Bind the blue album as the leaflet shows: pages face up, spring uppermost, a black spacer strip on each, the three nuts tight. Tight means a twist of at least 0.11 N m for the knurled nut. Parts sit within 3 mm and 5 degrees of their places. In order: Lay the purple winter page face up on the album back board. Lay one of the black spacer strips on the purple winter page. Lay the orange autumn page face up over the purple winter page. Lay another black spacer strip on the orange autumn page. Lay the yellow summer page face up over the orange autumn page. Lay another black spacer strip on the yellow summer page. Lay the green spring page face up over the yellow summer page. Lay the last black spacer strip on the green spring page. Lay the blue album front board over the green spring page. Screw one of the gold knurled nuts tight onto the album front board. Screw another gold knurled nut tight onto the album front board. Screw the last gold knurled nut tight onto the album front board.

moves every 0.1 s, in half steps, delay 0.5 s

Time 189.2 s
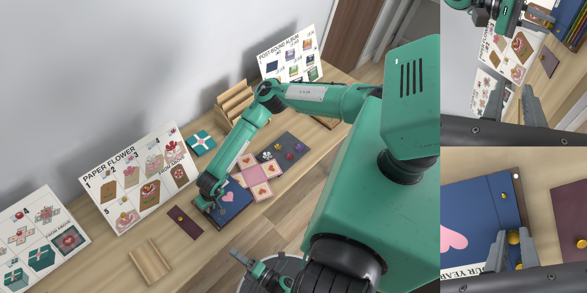C554 R495806389500600500423500436017e550700445 L513788342422503562512599509023e554739229

R503500497500618503500
R503500497500616503500
R501500499499616501500
R501500499499616501500
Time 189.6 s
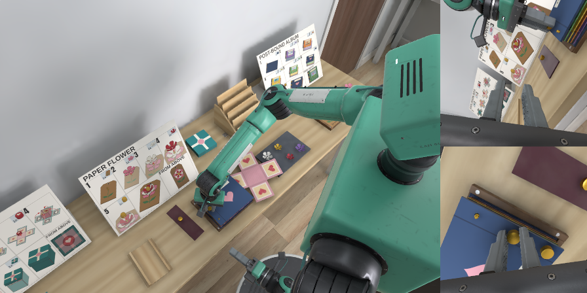C554 R495806389500600500403500524017e556707445 L513789342422503562512599509023e554739229

R501500499500614503500
R500500497501616501500
R501500496500616500500
R501500496499618501500
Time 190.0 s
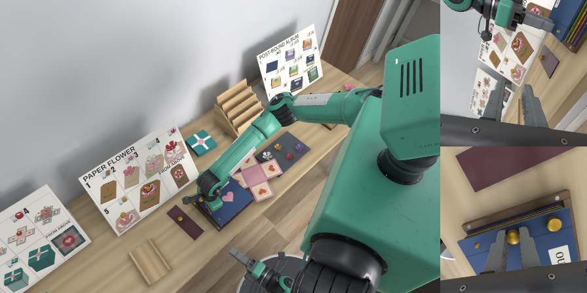C554 R495806389500600500454500589016e562714443 L513789342422503562512599509023e554739229

R501500496500616503500
R501500496500616503500
R501500496499616501500
R501500496499618501500
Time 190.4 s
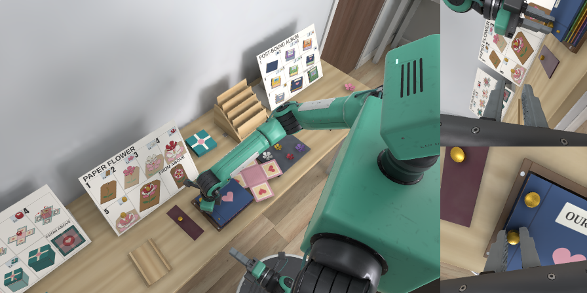C554 R495806389500600500534500594016e568721439 L513788342422503562512599509023e554739229

R500500494499608501510
R500500494499568501508
R500500497500522500500
R501500501500462500500
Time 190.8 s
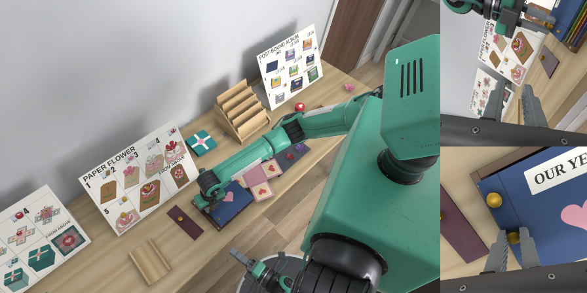C554 R495806389500600500593500537016e574729433 L513789342422503562512599509023e554739229

R501500501500418500500
R501498501500396500500
R503498500500392500500
R503498500500390500500
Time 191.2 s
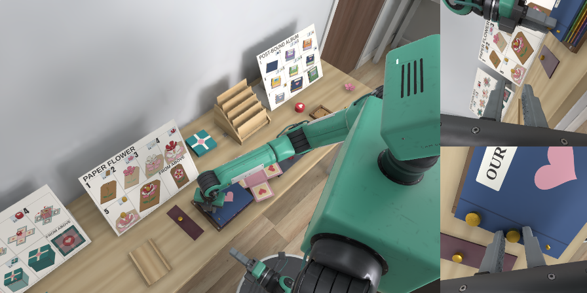C554 R495806388500600500598500478025e579735426 L513788342422503562512599509023e554739229

R503498500500392500500
R500496500499394499500
R501498499500394497500
R501498501500392500500
